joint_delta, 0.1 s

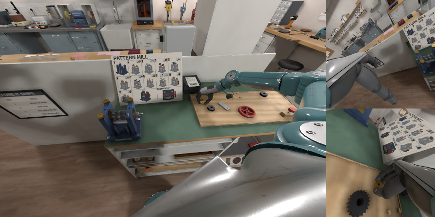R joints 68 83 -88 78 129 -41 -64, 439 -516 885, 0 0 -100, 81 58 0, 17, tips 15 30 124, 24 63 126, 6 63 125. L joints 120 48 -57 110 89 -115 59, 413 230 1322, 0 0 -100, -100 0 0, 96, tips 15 12 123, 21 -106 124, 4 -106 125. Torso joints 330. Base. Head -30 48. Camera 129 -39 1384, 58 -34 -74, -50 -87 0

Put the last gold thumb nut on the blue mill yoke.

R500500500500499500500485t502520494i498489496m500493497
